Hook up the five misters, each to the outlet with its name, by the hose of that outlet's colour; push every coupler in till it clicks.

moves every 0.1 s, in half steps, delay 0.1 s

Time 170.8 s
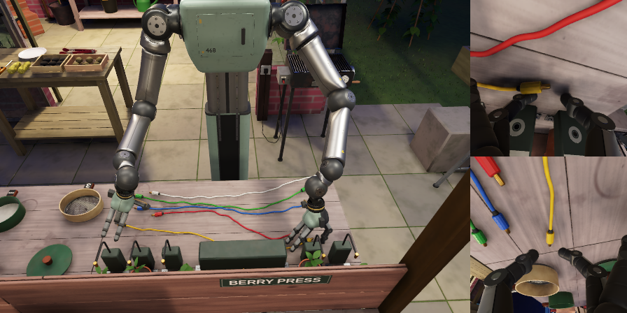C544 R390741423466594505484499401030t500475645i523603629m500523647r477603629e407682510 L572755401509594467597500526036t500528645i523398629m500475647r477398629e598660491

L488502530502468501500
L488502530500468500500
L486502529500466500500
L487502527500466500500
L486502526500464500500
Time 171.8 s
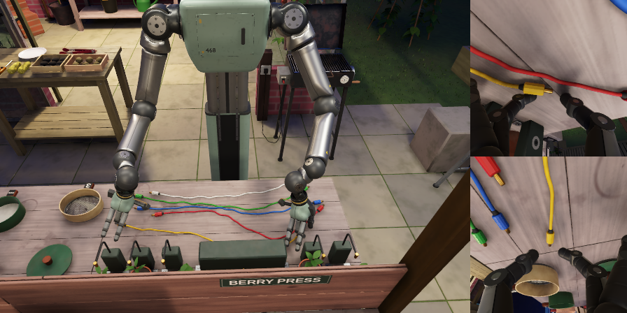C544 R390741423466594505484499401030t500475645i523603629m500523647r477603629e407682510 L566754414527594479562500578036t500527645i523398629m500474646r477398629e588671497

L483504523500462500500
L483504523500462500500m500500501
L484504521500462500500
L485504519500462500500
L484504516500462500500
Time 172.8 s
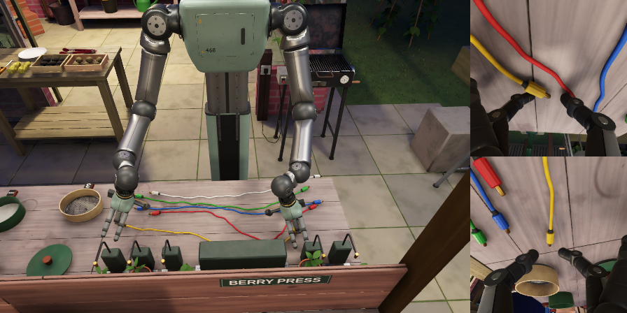C544 R390741423466594505484499401030t500475645i523603629m500523647r477603629e407682509 L558754421534594501496501600039t500528645i523398629m500471647r477398629e569680500

L486506508503464499500m500504499
L489506508502464501500t500496499i500502502m500508498r500502502
L490506506502462501500t500493498i500506505m500512497r500506505
L491506504500464500500
L489504499500468500500t500496500i500506505m500506499r500506505
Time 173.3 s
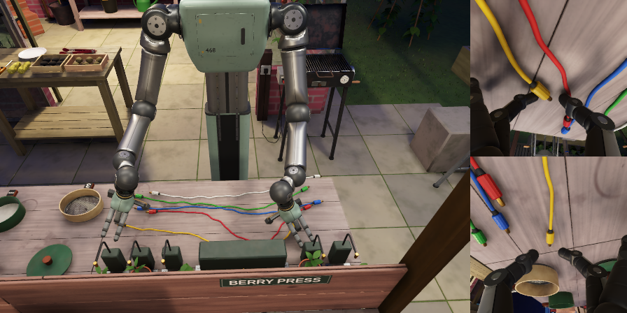C544 R390741423466594505484499401030t500475645i523603629m500523647r477603629e407682509 L555754422532594513462499593027t500524643i523401632m500479645r477401632e562680497

L492502498500472500500t500505502i500495496m500494502r500495496
L494502499498478499500t500507502m500492502
L496502500498484499500t500509503
L497504501t500509502m500494501
Lt500508502m500494501
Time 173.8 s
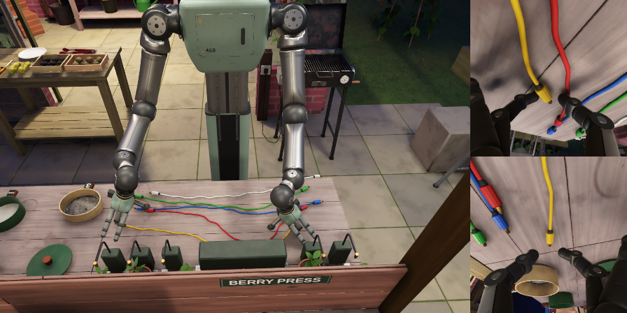C544 R390741423466594505484499401030t500475645i523603629m500523647r477603629e407682509 L554754421529594520445499583030t500525644i523398630m500477646r477398630e559679494

L499504502497498501500t500508502m500495502
Lt500508502
hold
L500506504500500500500
Lt500506501
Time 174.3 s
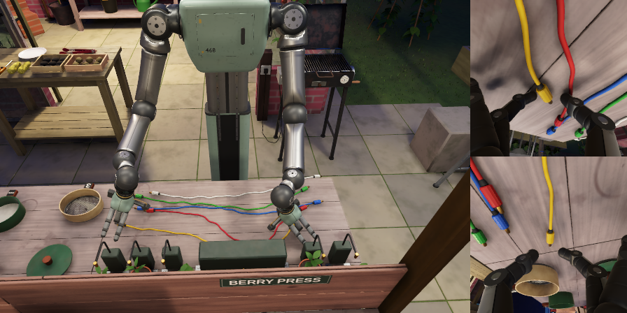C544 R390741423466594505484499401030t500475645i523603629m500523647r477603629e407682510 L553754421528594519444500583036t500528645i523398630m500474647r477398630e558679494

Lt500506501
R500506500 L500506504500494500500m500496501
R498516499500498500500 L503504504500488500500
R497526496500496500500 L504504502500482500500
R497532496 L506502501500478500500t500503501m500497501
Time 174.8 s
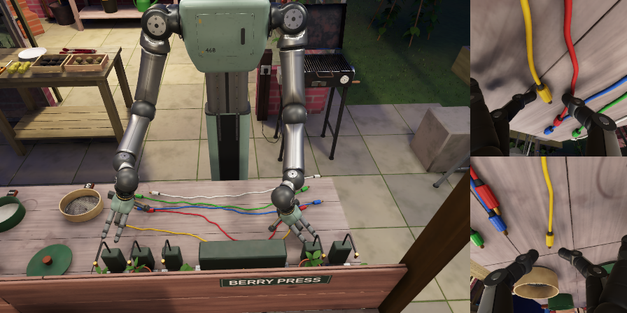C544 R389744422466594505485500401030t500475645i523603629m500523647r477603629e406682509 L554754421527594521439500580039t500530645i523398630m500473647r477398630e558678494

R496530498500498500500 L506502501500474500500
R498526499500498500500 L506500501498474499500t500500501
R500522500 L502502496498480499500t500499500
R500518500t500502500m500498500 L499502493500486500500t500498499m500499500
R501516503t500505500m500495500 L494504485500492500500t500497499
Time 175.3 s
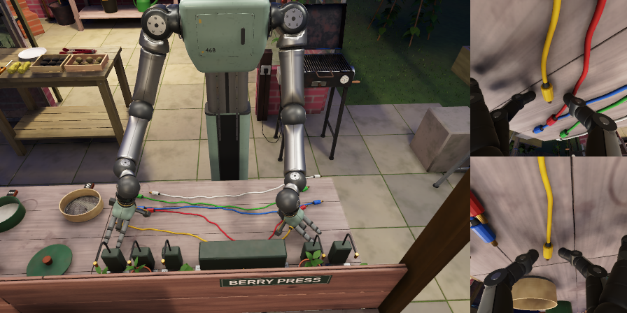C544 R389752421466594505487500401030t500475645i523603629m500523647r477603629e405681507 L554754420523594526425500566043t500532646i523398630m500472647r477398630e556677492

R502514501 L491506484t500496499
R502508501t500505500m500495500 L492506489t500496499m500499500
Rt500505500m500495500
Rt500505500m500495500 Lt500497500
Rt500505500m500495500 Lt500497500m500500501
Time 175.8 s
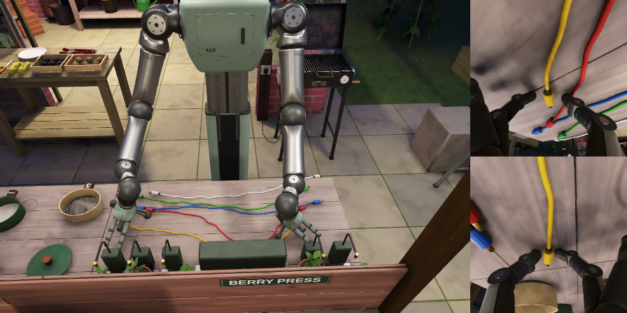C544 R389754422466594505487500401018t500480645i523603629m500516647r477603629e404681507 L553754418522594527423500564039t500529645i523398630m500473646r477398630e555675487

Rt500505500m500494500
Rt500505500m500499500 Lt500496500
Rt500509497i500497502m500486494r500497502 Lm500501501
Rt500517492i500494505m500473486r500494505
Rt500524487i500494505m500464477r500494505
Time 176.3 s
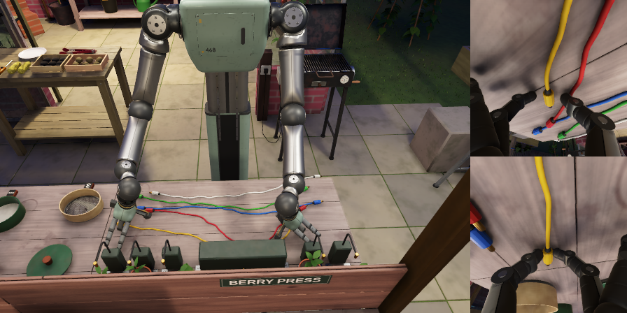C544 R389754422466594505487500401012t500483645i523601630m500513647r477601630e404681507 L553754417522594527423500564036t500527645i523398630m500473647r477398630e555675487

Ri500494505r500494505
Rt500524488i500494505m500464478r500494505
Ri500493505r500493505
Ri500493504r500493504
Ri500493504r500493504 L501504503t500499500
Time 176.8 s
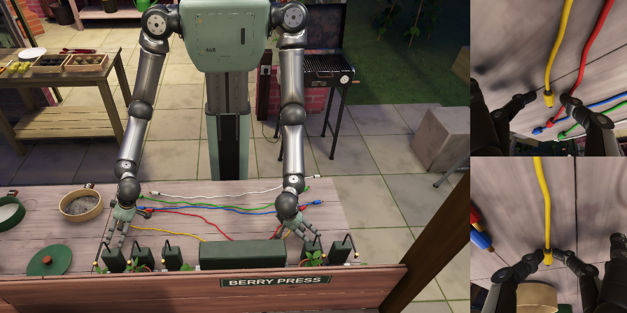C544 R389754422466594505487500401009t500485644i523592637m500512646r477592637e404681507 L553754417522594527423500564035t500527645i523398630m500474647r477398630e555675487

Ri500493504r500493504 L501502503m500501500
Ri500493504r500493504
Ri500493504r500493504 Lt500501500
Ri500493504r500493503
hold
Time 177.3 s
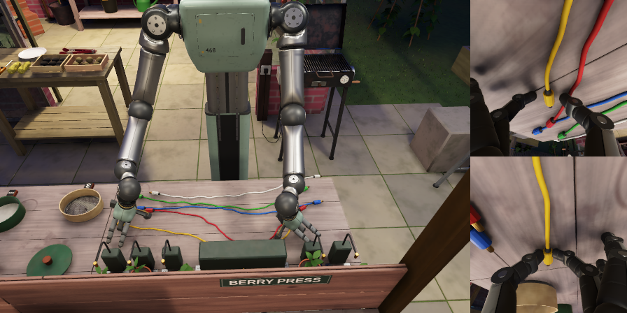C544 R389754421466594504487500401009t500485644i523584642m500512646r477582643e404681507 L553754417522594527423500564035t500526645i523398630m500474647r477398630e555675487

hold
Lt500501500
Lt500502500
L501498503
L501496503
L502496501
L502496501
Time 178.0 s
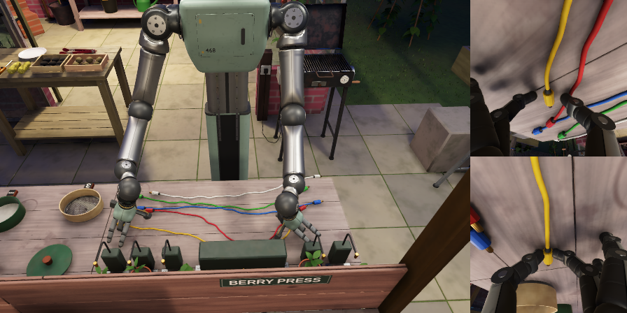C544 R389754421466594504487499401009t500485644i523583643m500512646r477578644e404681507 L553754417522594527423500564036t500528645i523398630m500474647r477398630e555675488

Lt500499500
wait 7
L501500503
hold
hold
hold
